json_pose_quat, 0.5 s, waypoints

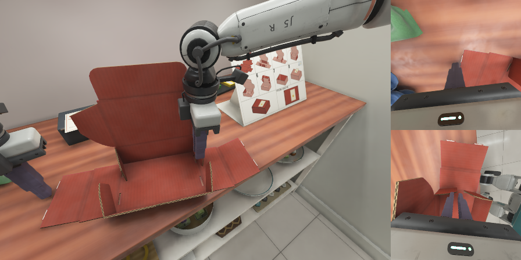R 430 -114 75, 3 -1 -100, -100 7 -4, 14. L 453 280 22, 0 -1 -100, 30 -95 1, 0. Base. Camera 150 -23 394, 74 -21 -64, -28 -96 0
{"right": {"position": [0.430, -0.114, 0.075], "rotation": [0.011, -0.681, 0.732, -0.014], "gripper": 0.014}, "left": {"position": [0.453, 0.280, 0.022], "rotation": [0.007, 0.988, 0.151, -0.001], "gripper": 0.000}, "base": [0.000, 0.000, 0.000]}

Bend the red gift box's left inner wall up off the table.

{"right": {"position": [0.427, -0.114, 0.062], "rotation": [0.001, -0.682, 0.731, -0.002]}, "left": {"position": [0.453, 0.272, 0.011], "rotation": [0.000, 0.988, 0.156, 0.001]}}
